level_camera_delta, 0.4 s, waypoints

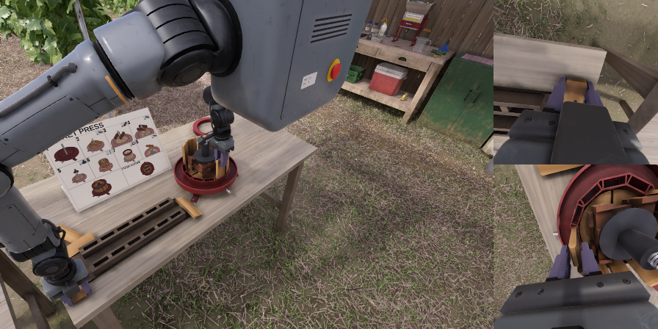R -50 667 819, 0 100 -1, -73 0 69, 24. L -432 818 335, -1 100 0, -73 0 -69, 39. Base. Camera 1610, 5 63 77, 100 -8 0

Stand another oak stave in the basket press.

R482431496492509500500 L520450532510508500461 B500500500
